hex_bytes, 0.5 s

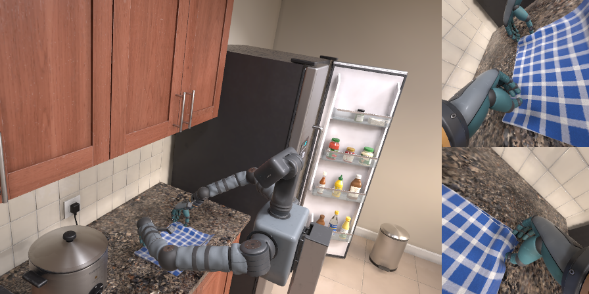R -73 960 1412, 2 100 -1, -90 2 44, 47, tips 15 15 125, 21 78 126, 4 78 125, -13 79 122, -28 80 109. L -179 954 1190, 0 100 4, 3 4 -100, 9, tips 15 -35 125, 21 -59 125, 4 -59 126, -13 -59 122, -28 -61 109. Camera 1886, 5 35 94, 99 -14 0

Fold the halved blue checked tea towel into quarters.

8008008008008008007F37F88007F28008008008008008008008008008008008007F3838843800800800E93800800800800800800800800800800800800800800800
